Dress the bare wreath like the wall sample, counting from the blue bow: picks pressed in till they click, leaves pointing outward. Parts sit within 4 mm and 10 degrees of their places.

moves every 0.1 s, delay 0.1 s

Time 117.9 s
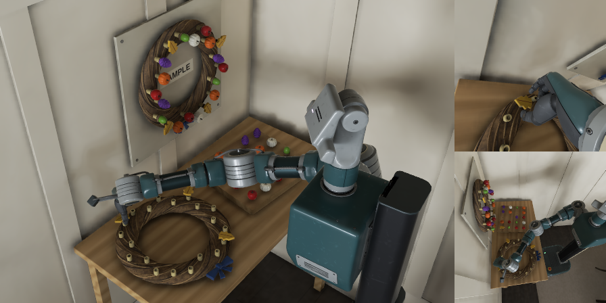C539 R419807550498600504463495593029t514516624i515578626m507544570r490542561l478540554e512755541

R501496499l501499504
Rr500500502l500500502
Rl500500502
Ri500499499m500500501r500500502
R500500500500497500500t500497500i500502499r500499501
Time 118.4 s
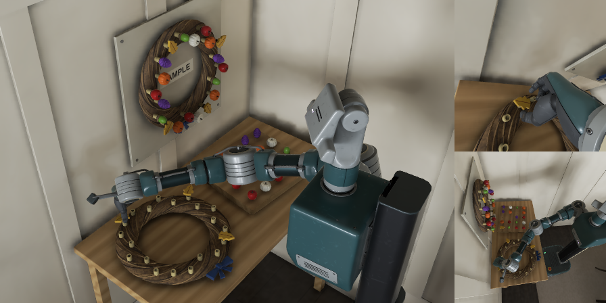C539 R419805550498600504463495593030t515516624i515579626m507544574r490542564l479539559e512754542

R500500501500486500500i500503500e506495517
R500501503500475500500r500499501
R501501503499469500500
R501501500499467500500r500499501e518499529
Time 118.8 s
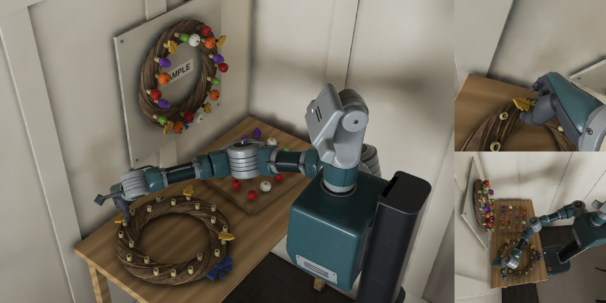C539 R418806551498600504442495581034t515513624i515581626m507544574r490541565l479539560e515753549

R500500498499467500500
R500500497500467501500
R500500497499467501500
R500500498499468501500
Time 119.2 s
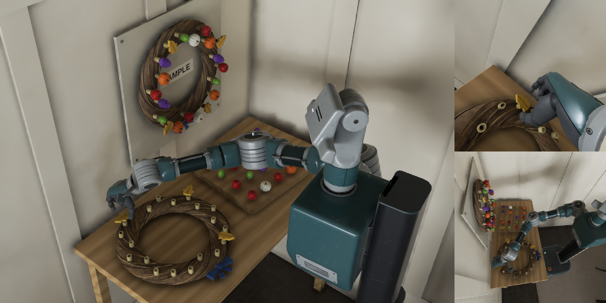C539 R418806551496600502411496545034t515513624i515581626m507544574r490540566l479539560e523753559

R500500498499468500500
R501501498499467500500
R500500498499467501500
R500501498500470501500
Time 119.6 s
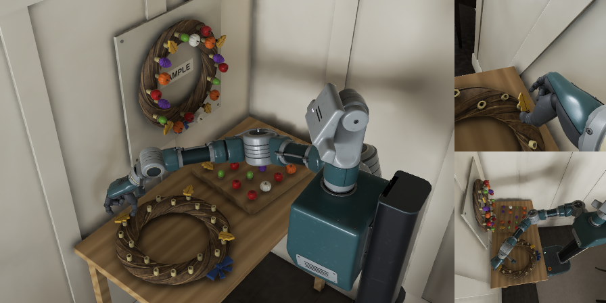C539 R418806551497600500400497500034t515513624i515581626m507544574r490540566l479539560e526753563

R500505498500481501500e495499495
R501509498500492500500
R501510499
R501508499
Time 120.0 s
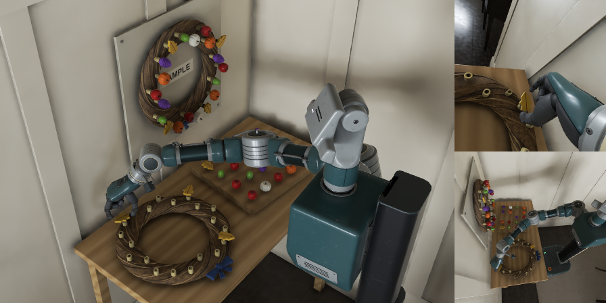C539 R418808550497600499403496476034t515513624i515581626m507544574r490540566l479539560e525754562

hold
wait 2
Rt500506500i500495500
Rt500510500i500489500
Rt500504500i500496500m500500499l500500499
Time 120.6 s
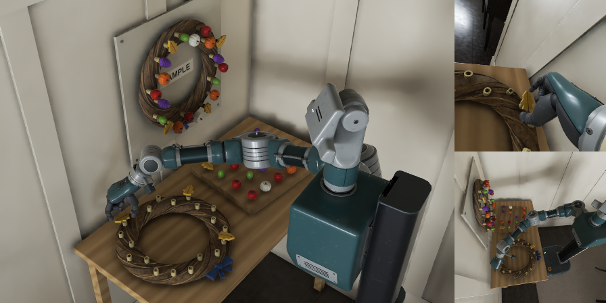C539 R418810550497600499403496477033t515514624i515580626m507544574r490540566l479539560e525755561

Ri500498500m499500500l501500500
Rt501500500i500497499
Rt501505500i501492499m500500499r500500498l500500499
Rt501506500i501492499m500500497r500500497l500500497
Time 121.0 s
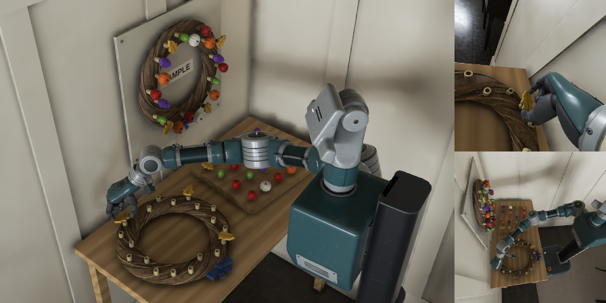C539 R418810550497600499403496477025t515518624i515574626m506544574r490540566l479539560e525755561

hold
Rt500506499i500493499m500500497r500500497l501500497
Rm500500497r500500497
Rm500500497l500500498
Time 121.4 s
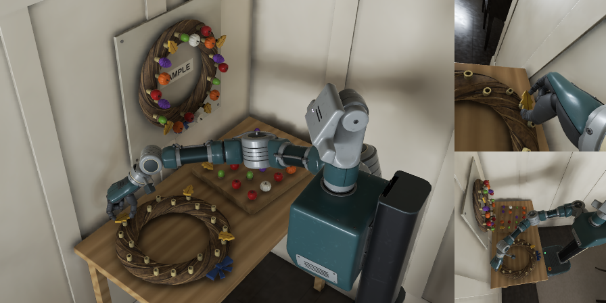C539 R418809550497600499403496477023t515520624i515571625m506544570r490540562l479539556e525755561

Rt501506499m500500497r500501497l500501498
hold
R500500499500506500500m500501497
R500499499500516500500
R501499499501523500500r499501499l500501499
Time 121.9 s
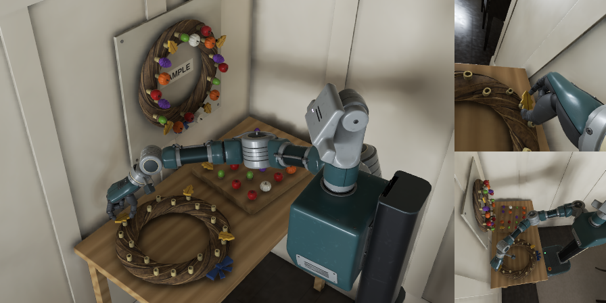C539 R418810550497600499402496480023t515520624i515571625m506544567r491541559l479540554e525755561

R501500500501525500500
R501500500500525500500
R501501499500526500500
R501501499501526499500
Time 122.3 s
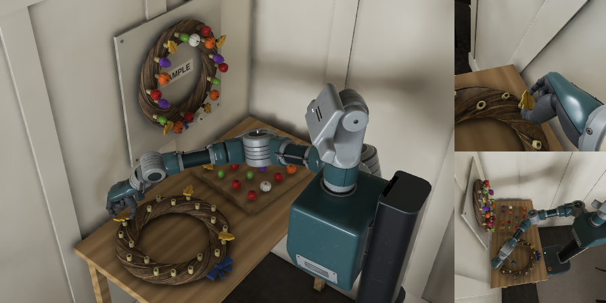C539 R418809551496600500401496514023t515520624i515571625m506545565r490541558l478541553e526754563

R500501499501526499500e489496489
R501501500501526499500
R501501499501525500500
R501501499500520500500
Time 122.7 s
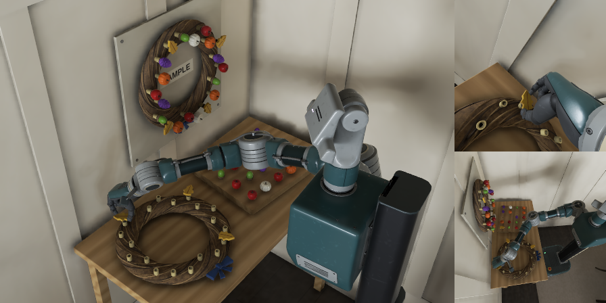C539 R418809551497600502413496549023t515520624i515572625m506545565r490541558l478541553e523754559

R501500499500510500500
hold
hold
R501502498t499504499i501494499
